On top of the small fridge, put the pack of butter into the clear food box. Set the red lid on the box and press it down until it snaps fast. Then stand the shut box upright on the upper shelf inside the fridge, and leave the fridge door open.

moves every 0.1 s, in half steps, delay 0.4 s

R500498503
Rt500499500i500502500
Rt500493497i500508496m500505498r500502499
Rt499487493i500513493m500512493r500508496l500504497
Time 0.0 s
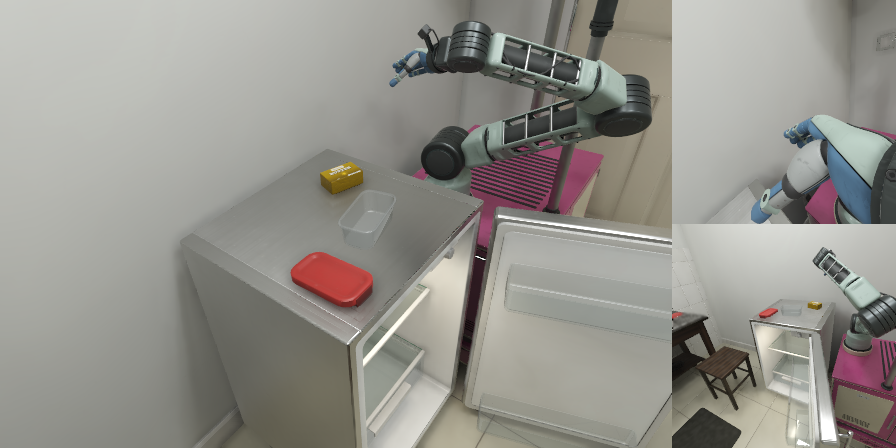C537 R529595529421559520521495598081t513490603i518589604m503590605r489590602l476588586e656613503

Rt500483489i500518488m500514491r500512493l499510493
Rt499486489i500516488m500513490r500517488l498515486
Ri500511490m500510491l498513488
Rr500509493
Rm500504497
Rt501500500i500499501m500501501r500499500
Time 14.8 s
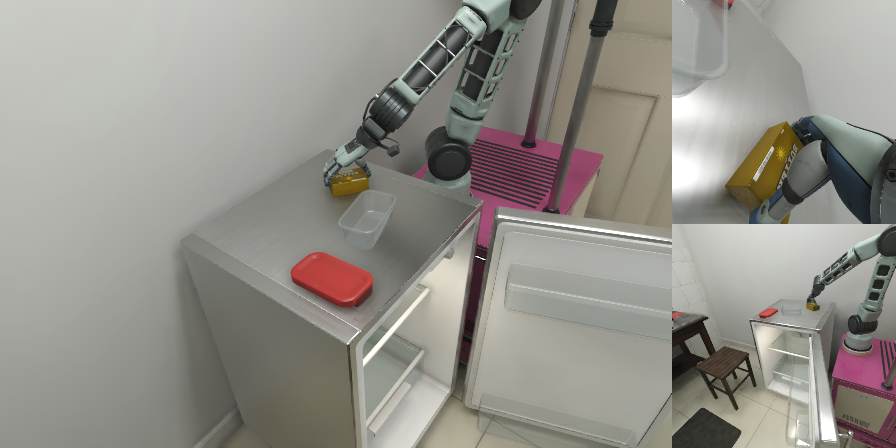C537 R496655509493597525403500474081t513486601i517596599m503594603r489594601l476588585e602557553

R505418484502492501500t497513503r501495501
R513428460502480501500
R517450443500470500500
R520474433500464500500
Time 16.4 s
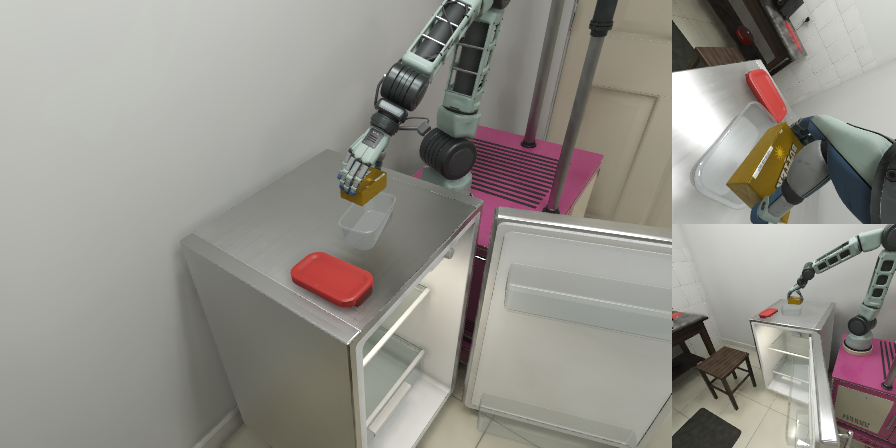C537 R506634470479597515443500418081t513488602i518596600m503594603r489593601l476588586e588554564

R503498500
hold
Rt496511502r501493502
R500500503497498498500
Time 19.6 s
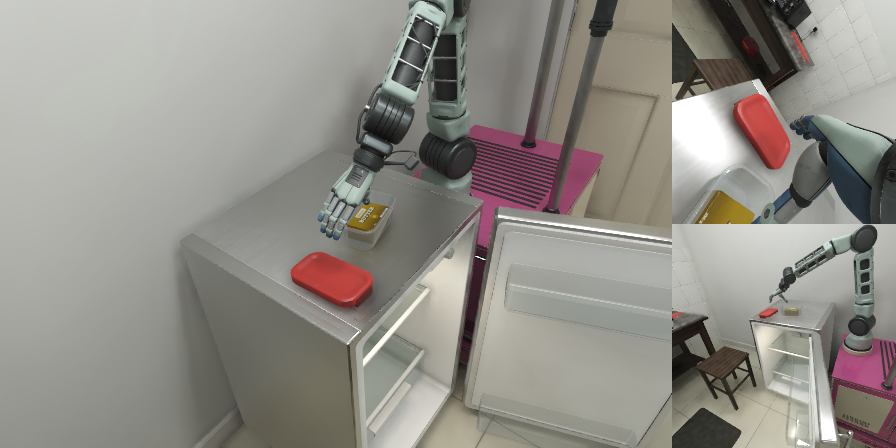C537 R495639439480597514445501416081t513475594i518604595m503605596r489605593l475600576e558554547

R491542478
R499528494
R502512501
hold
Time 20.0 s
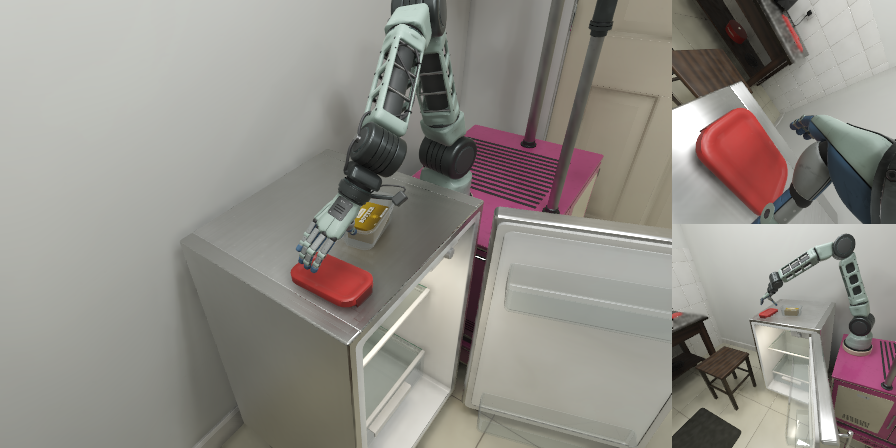C537 R486645423479596517437500422081t513475594i518604595m503605596r489605593l476601575e542561531

hold
hold
R502504501t500502501i500499501m500499501r501497501l501498502
R502514501t500506503i500496502m500497501
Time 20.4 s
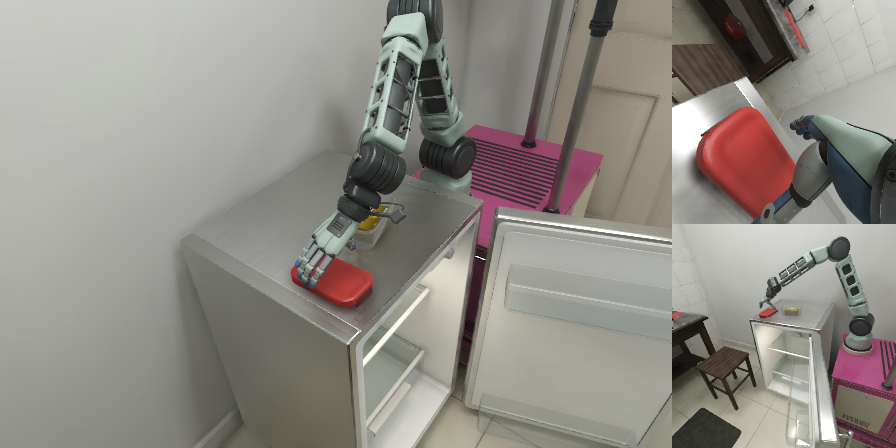C537 R485651421478596518437500423081t513475594i518604595m503605596r489605593l476601575e539563526

R502526501t500502501i500498501m500499500r500498501
R500532503t500506504i500496502m500498501
R500526503t500511505i500494502m500497501
R502516501t500498499i500499501m500498502r500498502l500497503
R502508501t500499499i500499501m500496503r500496503l500495504
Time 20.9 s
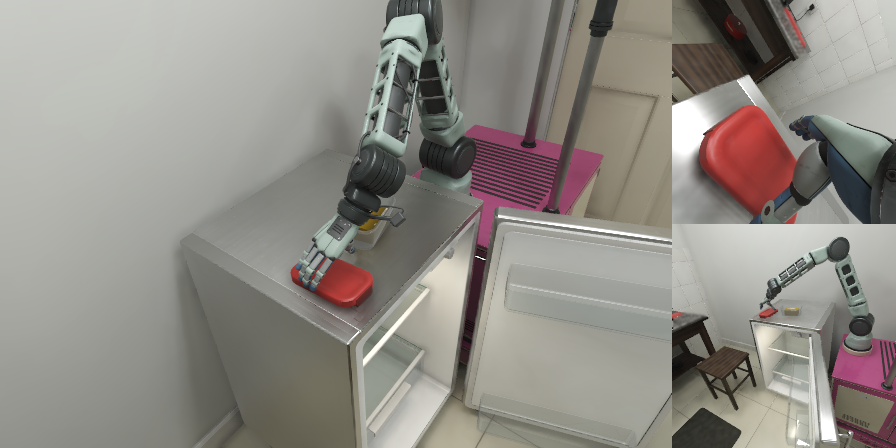C537 R485653421478596518437500423081t513478596i518601596m503603596r490603594l476599577e539564525

R502504501t500496499i500500501m500497503r500495503
Rt500496498i500498502m500496503r500495503l500496503
Ri500502499m500496503r500495503l500495504
Rm500495503r500496503l500495504
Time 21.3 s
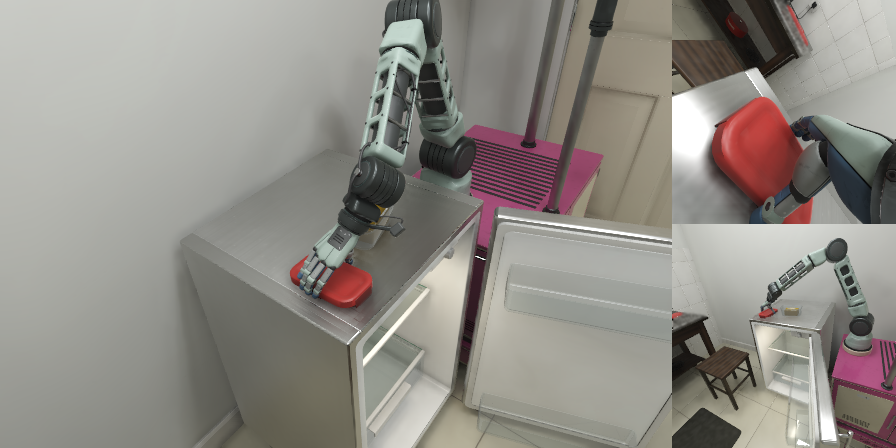C537 R485659421478596518437500423081t513482599i518598598m503601598r489602595l476597579e538565523

Rm500495503r500496503l500496503
Rm500495503r500495503l500495503
Rm500495502r500494502
Rm500494501r500493501
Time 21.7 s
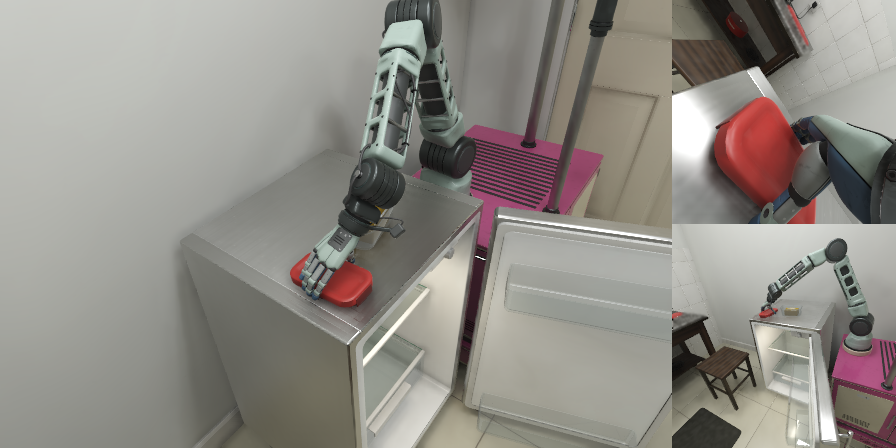C537 R485659421478596518437500423081t513478597i518599599m503596602r489595599l476591583e538565523

Rm500494500
Rm500499500r500501500
Rt500506503i500497501m500499500l500502499
Rt500512506i500494503m500497501r500501500
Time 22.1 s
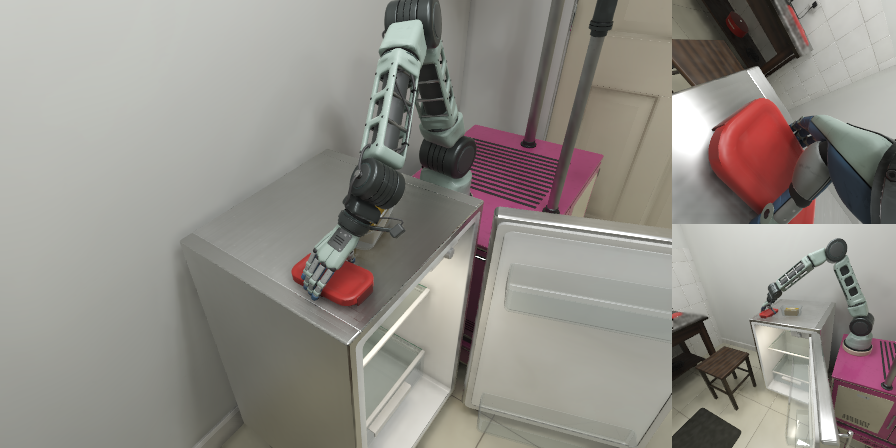C537 R485659421478596518437500423081t513477596i518600597m503590605r489589602l476586587e538565523

Rt500516506i500492503m500494501r500497501
Rt500512504m500492501
Rt499509503i500495502m501487501r501495501l500499500
Rt497507502i500496502r501494502
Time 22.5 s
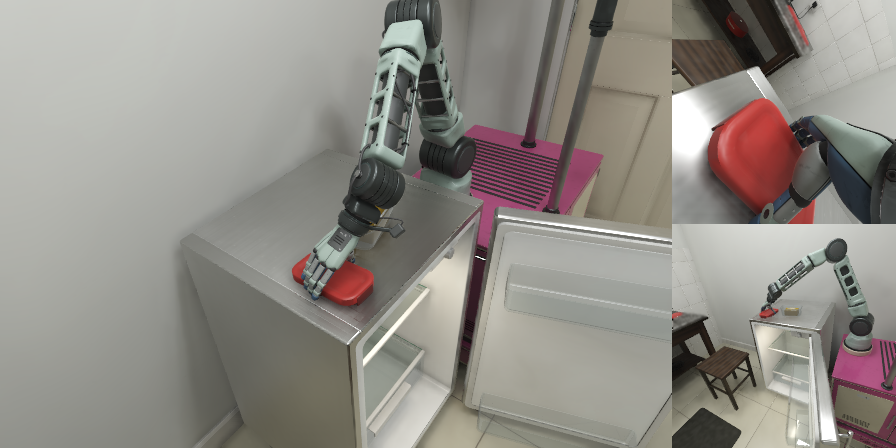C537 R485659421478596518437500423081t513479597i518598598m503589605r489590602l476587586e538565523

hold
hold
hold
R502486501t497507501r500493501
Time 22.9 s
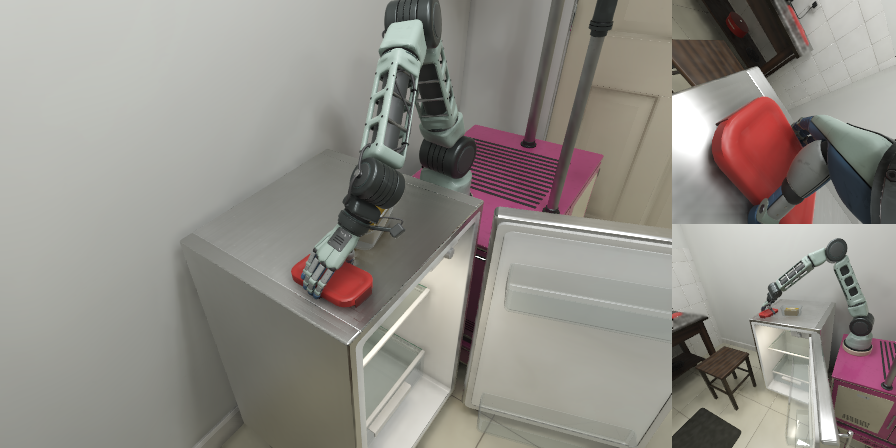C537 R485659421478596518437500423081t514485601i518594600m503591605r489591602l476586586e538565523

R502468501
R502440501t496506501
R503418502500502500500
R506412512503510500500t495505501r501493502
R512424521506520502500
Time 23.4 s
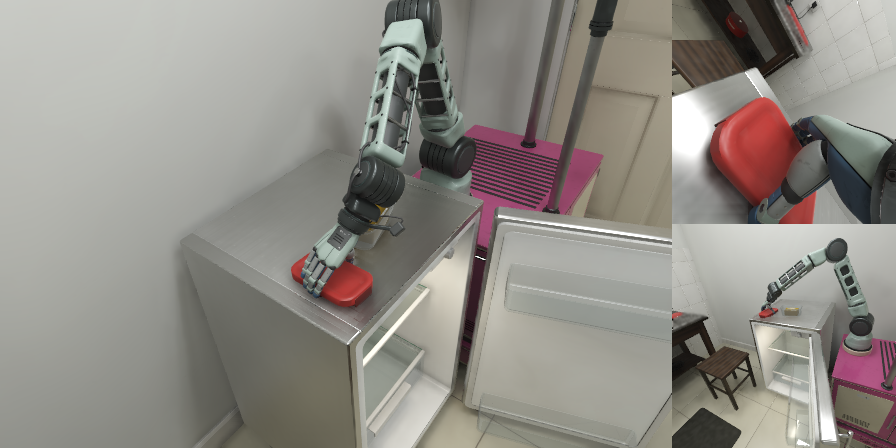C537 R485657421478596518437500423081t514485601i518594600m503591605r489590602l476586586e538565523

R517454528510530503500
R518480533513534502500
R519492534513536502500
R516494535512536504500
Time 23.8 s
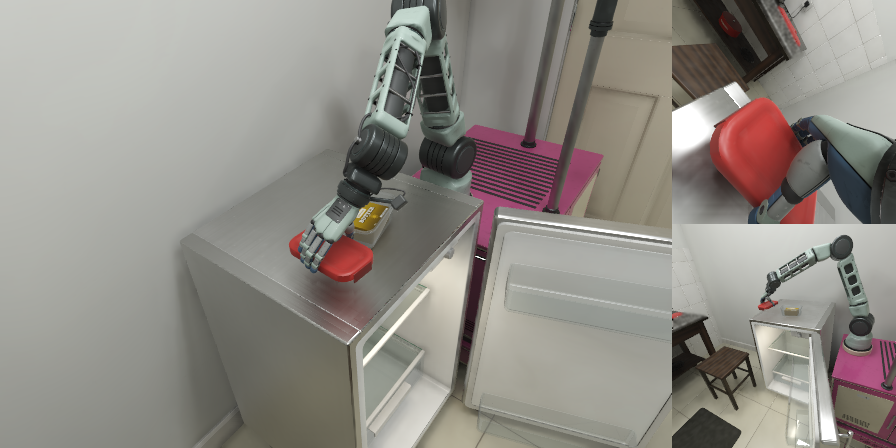C537 R486641423479596521432501426081t513484600i518593601m503590605r489590602l476586586e541562528

R516494535512536504500e500504487
R518492533512536501500
R516492535512536501500
R518494536513536502500t497506501m501487501
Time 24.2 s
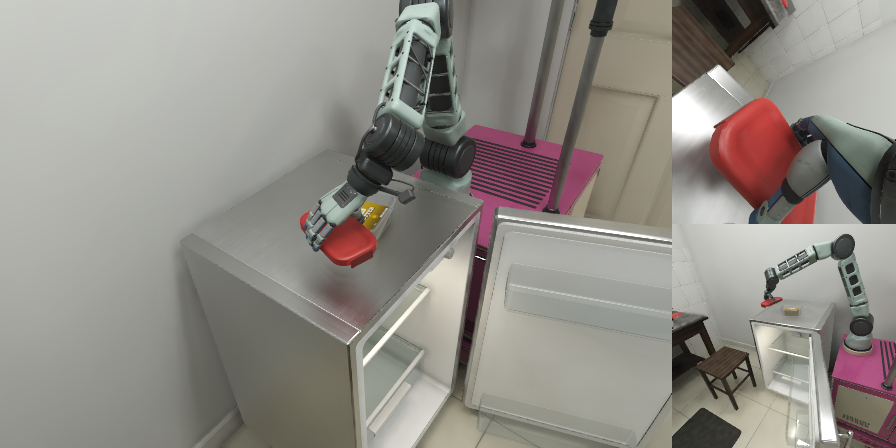C537 R490637430484593534416505446081t513484600i518593601m503590605r489589602l476586586e545561527

R519494534513536502500
R516494535513538502500
R516494535513536502500
R515492536513536502500
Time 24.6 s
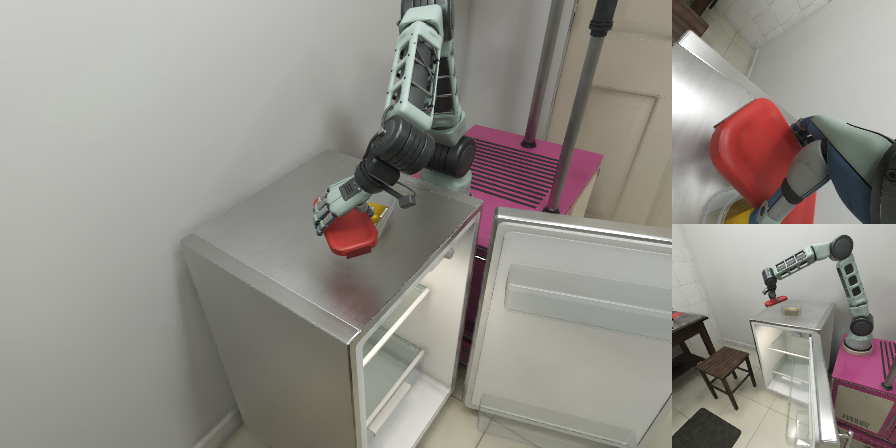C537 R493635438493589544404507472081t513484600i518593601m503590605r489589602l476586586e546562524

R517492538512536501500
R517494538512536501500
R516494535513536502500
R516494535513536502500
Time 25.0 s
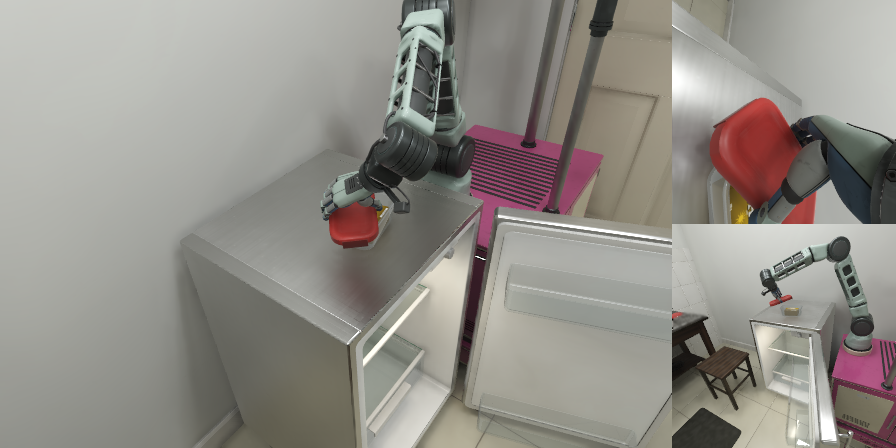C537 R497634445505585553400506500081t513484600i518593601m503589605r490589602l476586586e546563521

R515496534510532503500
R513498530509528502500t498507502
R509506522507520500500
R505514514504512501500
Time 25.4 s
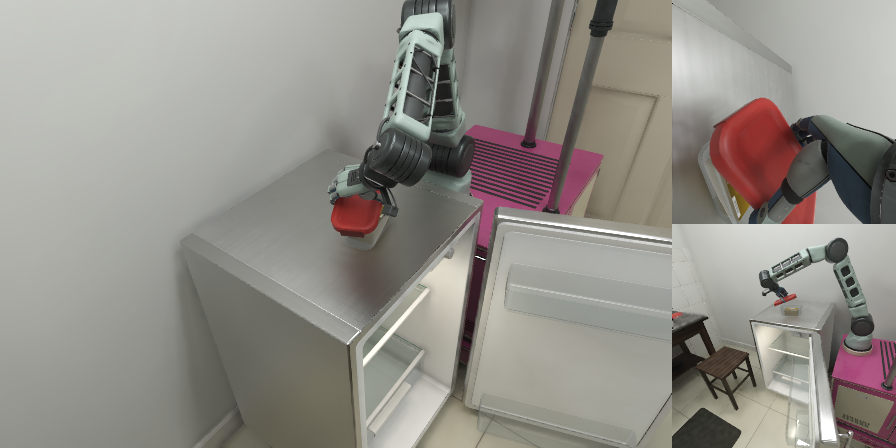C537 R501633453519580557404503528081t513484600i518592601m503589605r490589602l476586586e545564518

R504510505
hold
R502498501
hold
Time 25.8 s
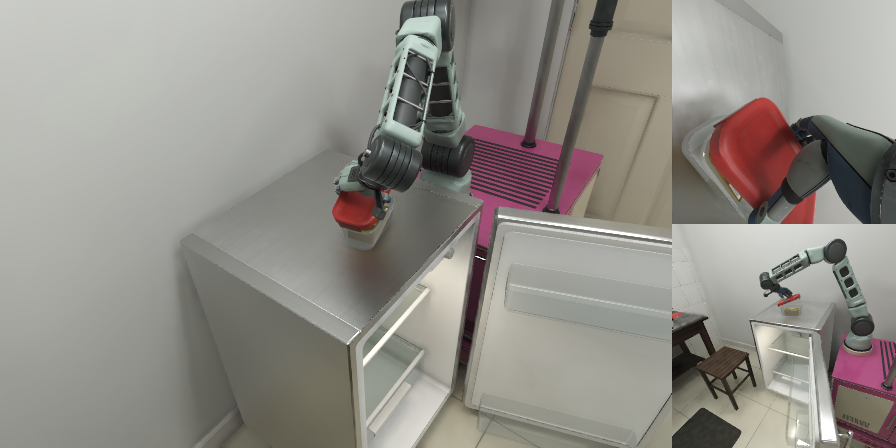C537 R504634459529577557411500545081t513484600i518593601m503589605r490589602l476586586e545565517

hold
R502504501499496502500
R502512501498494503500
R502516504496494502500
R504518508
R508514516496498502500
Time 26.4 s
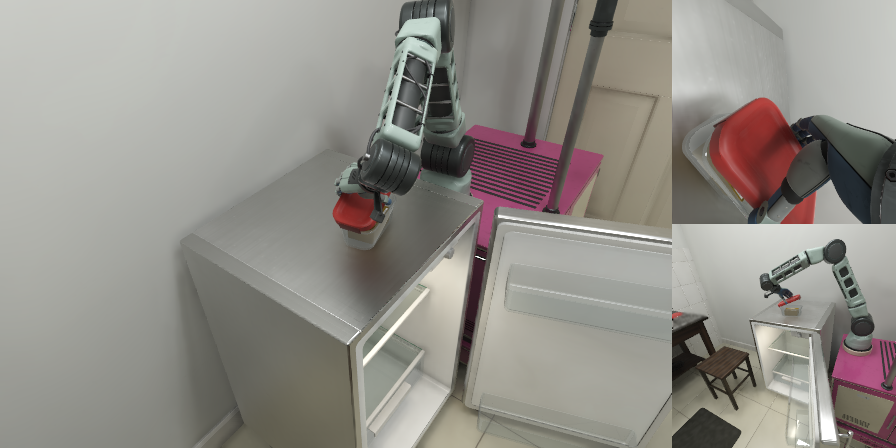C537 R504635459529577557411500546081t514484600i518593601m503589605r490589602l476586586e544565517

R508508519495498504500
R508504516491500506500
R506508509484500508500
R506510509480500510500
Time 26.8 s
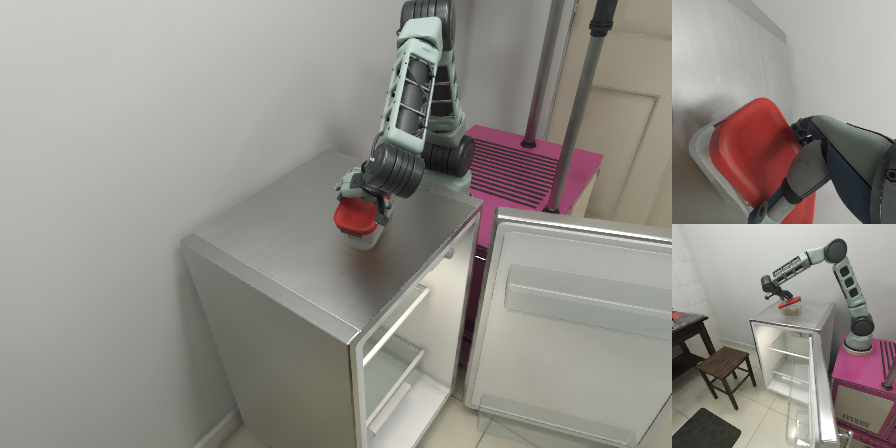C537 R504639460526578557409500542081t514484600i518593601m503589605r490589602l476586586e545565517

R506512509480500510500
R506510509480500510500
R504510508483500510500
R505510506486500509500
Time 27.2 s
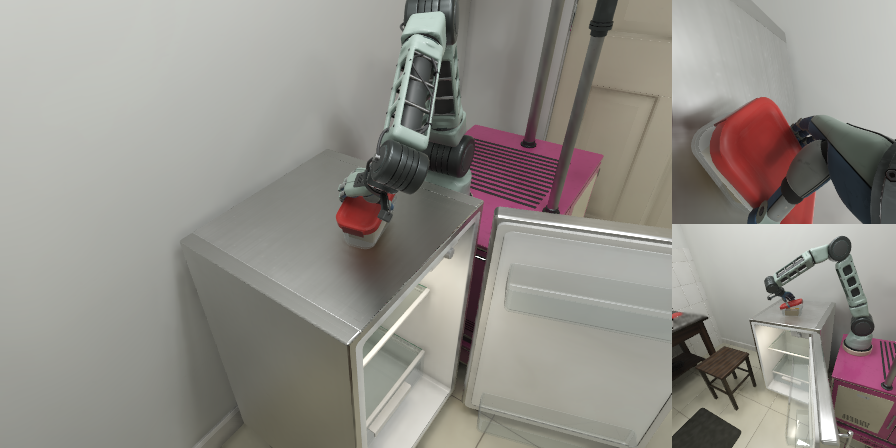C537 R505642462523583551409499542081t514484600i518593601m504589605r490589602l476586586e548562522

R504510505487500508500
R502506504489500504500
R503504502492502504500
hold
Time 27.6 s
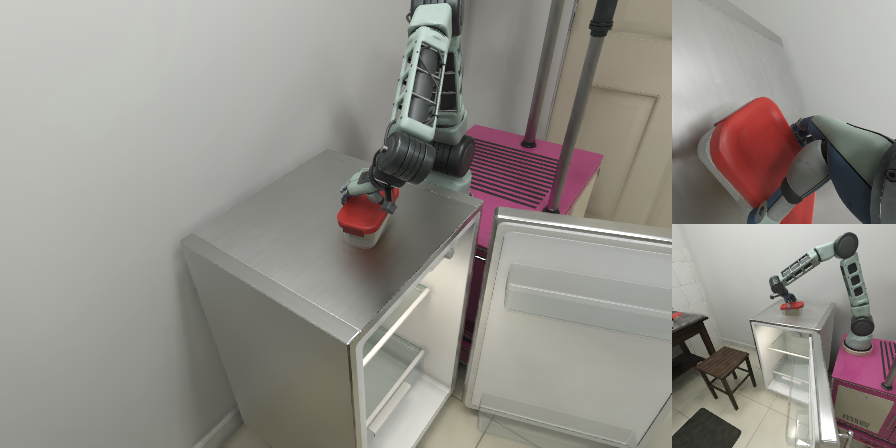C537 R506645463516591539409498542081t514484600i518593601m504589605r490589602l476586586e552560528

R502500501497500500500
hold
hold
R502506501t496509502r500493502
